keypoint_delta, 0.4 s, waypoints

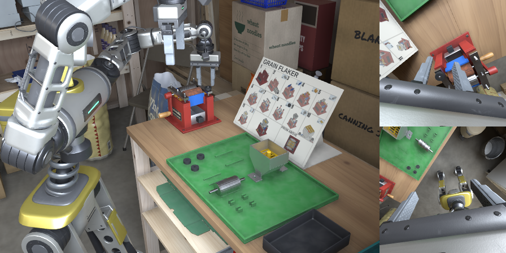R -50 311 968, 0 100 0, -18 0 -98, 110. L 36 608 1488, 0 100 0, -97 0 23, 42. Base. Camera 817, -2 48 88, 100 5 0

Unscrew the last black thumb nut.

R500500500 L509525566518500530485500472
